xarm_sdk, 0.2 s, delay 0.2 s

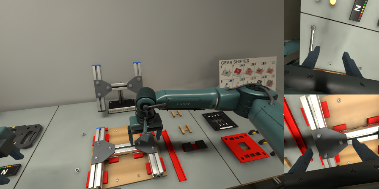R 408 -83 936, 0 0 -100, 0 100 0, 100. L 349 336 992, 0 0 -100, 100 0 0, 58. Base. Camera 115 -16 1382, 79 -15 -59, -18 -98 0
right.set_servo_cartesian([408.0, -83.3, 935.9, -179.9, 0.1, -180.0])
right.set_gripper_position(776)
left.set_servo_cartesian([348.7, 335.7, 992.4, 179.9, -0.1, 89.9])
left.set_gripper_position(447)
base.move(0.0, 0.0, 0.0)

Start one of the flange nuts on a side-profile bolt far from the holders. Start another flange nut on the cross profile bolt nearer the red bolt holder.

left.set_servo_cartesian([348.6, 335.5, 992.6, 179.9, -0.1, 89.9])
base.move(21.7, -11.8, 0.0)
